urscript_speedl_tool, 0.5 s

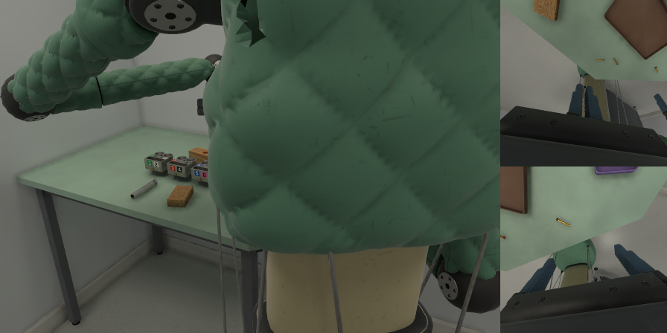R 280 538 1049, 0 100 0, 99 0 12, 110. L -105 402 1130, 1 94 -34, 100 0 4, 6. Base. Camera 658, -1 40 92, 100 1 0

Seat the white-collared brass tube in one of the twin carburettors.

speedl(in_tool([0.000, -0.001, 0.000, 0.00, 0.00, 0.00]), a=5) # right
rq_move(0) # right
speedl(in_tool([0.000, -0.001, 0.000, 0.00, 0.00, 0.00]), a=5) # left
rq_move(246) # left
set_base([0.048, 0.244, -0.242])
